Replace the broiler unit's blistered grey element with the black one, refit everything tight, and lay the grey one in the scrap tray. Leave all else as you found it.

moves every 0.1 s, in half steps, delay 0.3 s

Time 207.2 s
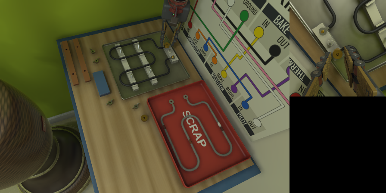C563 R535644390500600500400500504030e454527341

R497496497501428498500
R497494497500468500500
R499496497500490500500
hold
hold
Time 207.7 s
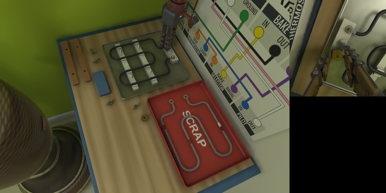C563 R535647390500600500437500422030e454528341

hold
hold
R498496495500500500493
R498496495500500500504
hold
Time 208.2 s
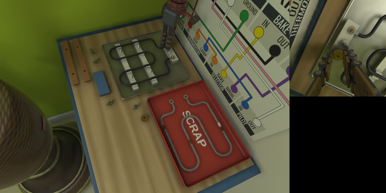C563 R535647390500600500441500420022e454528341

hold
R497496497500548500500
R497496497500594500500
R497496497500612500500
R497496497502612501500
R497496497502612501500
R497496497502612501500
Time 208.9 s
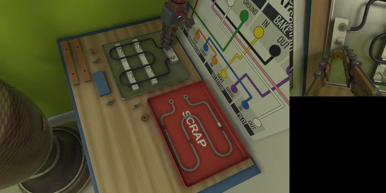C563 R535647390500600500412500453022e454528341

R497496497500612500500
R497496497502612501500
R497496497502612501500
R497496497502614501500
R497496497502614501500
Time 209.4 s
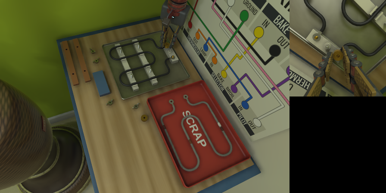C563 R535647390500600500415501553022e454528341

R497496497502612501500
R499496497502612501500
R499496497502612501500
R499496497502612501500
R499496497503612499500
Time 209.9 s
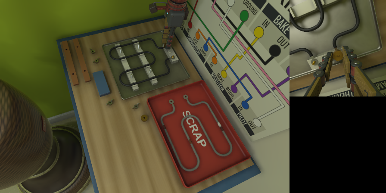C563 R535647390500600499504501600022e454528341

R499496497503612499500
R499496497503612499500
R499496497501614498500
R499496497500606500500
R499496497500572500500
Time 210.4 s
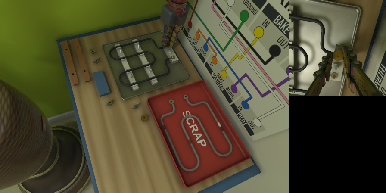C563 R535647390500600500589500546022e454528341

R499496496501534498510
R499496496501512498508
hold
hold
R499496496500498500500
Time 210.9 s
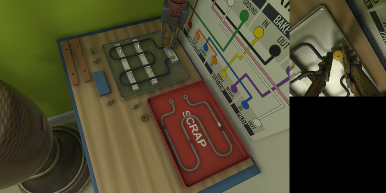C563 R535647390500600500598500482022e454528341

hold
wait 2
R499496497
hold
R496496499500492500500
R496496499500454500500
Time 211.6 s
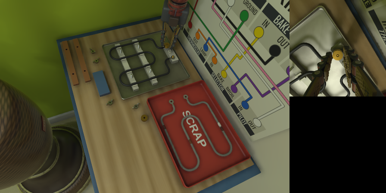C563 R535647390500600500598500481030e455528341

R499496497500412500500
R499490497500392500500
R499484497500388500500
R497476497500386500500
R497476497500386500500
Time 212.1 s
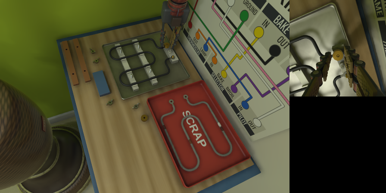C563 R535647390500600500599500515030e454528341

R499482497500388500500
R499492497500388500500
R499498497500388500500
R499498497498388499500
R499496497499388497500
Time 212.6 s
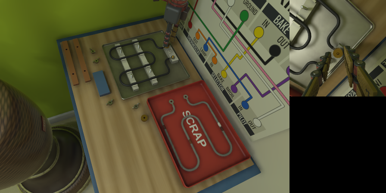C563 R535643390500600500536500593030e454526341

R497494497500388500500
R497496497500388500500
R499498497500388500500
R499504497500388500500
R499512497500388500500
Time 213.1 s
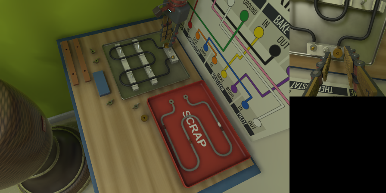C563 R535643390500600500437500577030e453526341

R499516497500388500500
R497514497500388500500
R497506497500388500500
R497498497501394498487
R499494497501428498500
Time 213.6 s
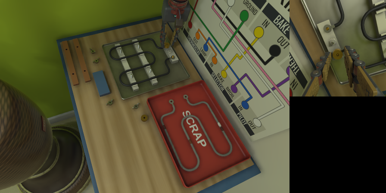C563 R535646390499600500401500484030e454528341

R499494497500466500500
R499498497500488500500
R499498497
hold
hold
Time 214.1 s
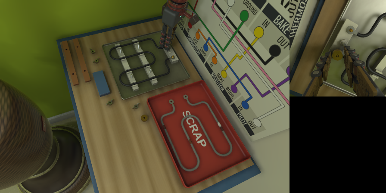C563 R535647390500600500440500420028e455528341

R497496497500502500493
R497496497500502500504
hold
hold
R497498497500544500500
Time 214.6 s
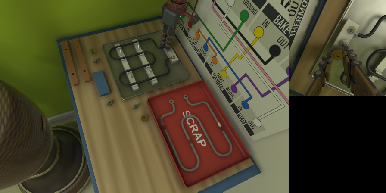C563 R535647390500600500440500420022e454528341

R497498497500590500500
R497498497500606500500
R497498497500608500500
R497498497502608501500
R497498497502608501500
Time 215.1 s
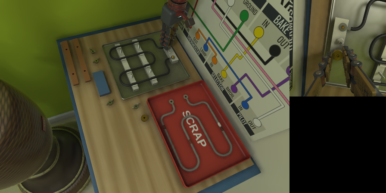C563 R535647390500600500413500452022e454528341

R497498497500608500500
R497498497500608500500
R497498497502608501500
R497496497502608501500
R497496497502608501500
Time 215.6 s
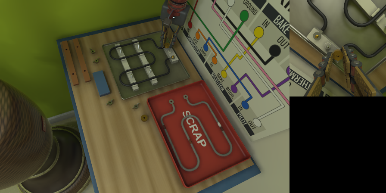C563 R535647390500600500412500548022e454528341

R497498497502608501500
R497498497502608501500
R497498497502608501500
R499496497502608501500
R499496497502610501500
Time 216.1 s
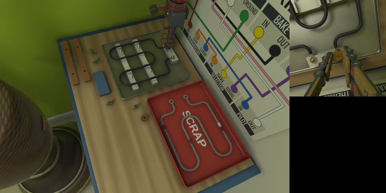C563 R535647390500600500494500600022e454528341

R499496497503610499500
R499496497501608498500
R499496497500608500500
R499498497500602500500
R499496497501568498500
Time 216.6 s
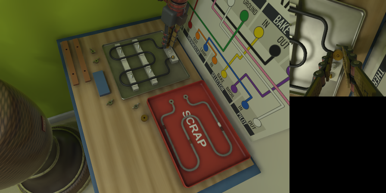C563 R535647390500600500582500557022e455528341

R499496497501532498510
R499496497500512500508
hold
hold
hold
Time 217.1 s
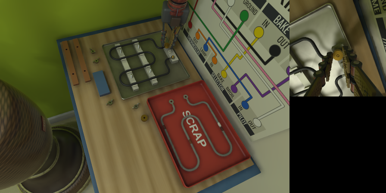C563 R535647390500600500600500498022e454528341

hold
R497496497501492498500
R497496497501452498500
R499494497500408500500
R499486497500388500500
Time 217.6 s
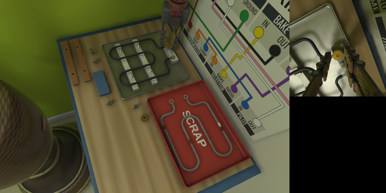C563 R535647390500600499600500498030e455528341

R499478497500386500500
R499474497500384500500
R497480497500384500500
R499488497498384499500
R499494497498384499500
